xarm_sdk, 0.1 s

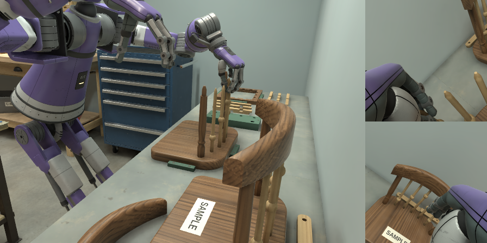R 487 -337 368, 0 0 -100, 100 -1 0, 96, tips 15 -12 123, 21 106 124, 4 106 125, -13 107 122. L 595 56 232, 0 0 -100, -96 28 0, 0, tips 16 -39 125, 24 -53 124, 6 -57 127, -10 -37 61. Base. Camera 761 -858 448, -31 88 -35, 94 34 2
right.set_servo_cartesian([487.1, -337.0, 368.0, 179.7, 0.2, 89.3])
right.set_gripper_position(850)
right.move_thumb(15.0, -12.0, 123.1)
right.move_index(21.1, 105.6, 124.2)
right.move_middle(4.0, 106.3, 125.3)
right.move_ring(-12.5, 106.7, 121.6)
left.set_servo_cartesian([594.8, 56.3, 231.7, 179.9, 0.1, -106.1])
left.set_gripper_position(3)
left.move_thumb(16.3, -39.5, 124.5)
left.move_index(23.7, -52.7, 124.1)
left.move_middle(6.0, -56.9, 126.8)
left.move_ring(-9.9, -37.3, 60.9)
base.move(0.0, 0.0, 0.0)

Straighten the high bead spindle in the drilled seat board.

right.set_servo_cartesian([487.1, -337.1, 367.9, 179.7, 0.2, 89.3])
left.set_servo_cartesian([592.9, 56.0, 231.7, 179.9, 0.1, -106.1])
left.set_gripper_position(0)
left.move_thumb(15.5, -46.2, 122.2)
left.move_index(23.1, -52.1, 123.9)
left.move_middle(6.0, -53.8, 125.7)
left.move_ring(-9.9, -37.3, 61.1)
